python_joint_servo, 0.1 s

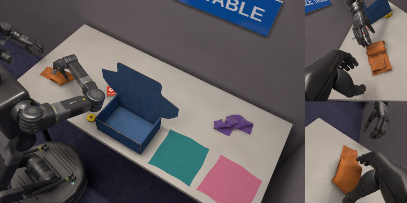R joints 73 10 -84 91 81 -52 -15, 384 158 876, 0 9 -100, -4 100 9, 96, tips 15 -12 123, 21 106 124, 4 107 125, -13 107 122, -28 104 102. L joints 28 99 -52 106 157 -41 -92, 363 380 907, 17 -26 -95, -51 80 -31, 53, tips 15 -13 125, 21 -81 125, 4 -81 125, -12 -81 122, -27 -84 109. Torso joints 283. Base. Camera -155 -1068 2297, 45 39 -81, 69 -72 4
right.servo_j([1.268, 0.170, -1.459, 1.595, 1.405, -0.910, -0.270])
right.gripper.move(0.096)
right.move_thumb(0.015, -0.012, 0.123)
right.move_index(0.021, 0.106, 0.124)
right.move_middle(0.004, 0.107, 0.125)
right.move_ring(-0.013, 0.107, 0.122)
right.move_little(-0.028, 0.104, 0.102)
left.servo_j([0.497, 1.720, -0.900, 1.852, 2.738, -0.714, -1.601])
left.gripper.move(0.053)
left.move_thumb(0.015, -0.013, 0.125)
left.move_index(0.021, -0.081, 0.125)
left.move_middle(0.004, -0.081, 0.125)
left.move_ring(-0.012, -0.081, 0.122)
left.move_little(-0.027, -0.084, 0.109)
torso.move(0.283)
base.move(0.000, 0.000, 0.000)

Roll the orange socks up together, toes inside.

right.servo_j([1.280, 0.247, -1.461, 1.720, 1.292, -0.909, -0.064])
left.servo_j([0.478, 1.692, -0.844, 1.867, 2.627, -0.727, -1.505])
left.gripper.move(0.055)
left.move_thumb(0.015, -0.012, 0.125)
left.move_middle(0.004, -0.082, 0.125)
left.move_ring(-0.012, -0.082, 0.122)
left.move_little(-0.027, -0.085, 0.109)
